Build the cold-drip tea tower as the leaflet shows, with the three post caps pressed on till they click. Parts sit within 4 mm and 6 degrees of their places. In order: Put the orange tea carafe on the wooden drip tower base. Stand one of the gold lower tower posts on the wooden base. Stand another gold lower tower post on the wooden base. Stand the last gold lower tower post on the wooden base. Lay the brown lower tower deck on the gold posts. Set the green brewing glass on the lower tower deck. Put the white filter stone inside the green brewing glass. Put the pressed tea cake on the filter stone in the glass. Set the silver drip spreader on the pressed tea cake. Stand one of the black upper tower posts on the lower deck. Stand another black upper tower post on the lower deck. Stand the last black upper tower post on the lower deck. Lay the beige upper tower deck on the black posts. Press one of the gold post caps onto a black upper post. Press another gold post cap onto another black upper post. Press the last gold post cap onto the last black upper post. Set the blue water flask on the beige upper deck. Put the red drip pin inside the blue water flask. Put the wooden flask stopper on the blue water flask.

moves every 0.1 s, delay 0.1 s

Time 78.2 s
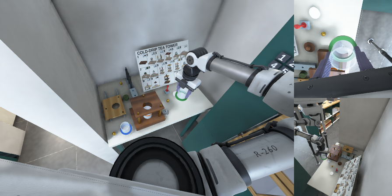C554 R548627348501600501564500423051e584549269 E509554

R451492489
R449494489
R449496489
R449498489
R450502489e489510532
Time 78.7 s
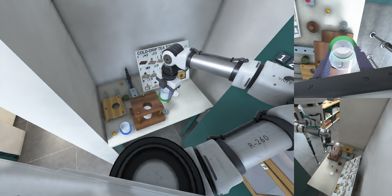C554 R522622343501600501564500423051e581548278 E509554

R456509491e489514532
R465517493e489513528
R479519495
R490516498
R497508500
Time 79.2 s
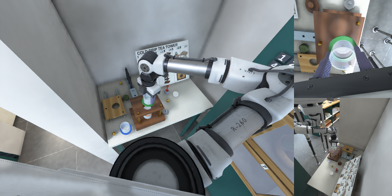C554 R501628339501600500564500423051e576553292 E509554

hold
hold
R501503500
R501506500
R500506500
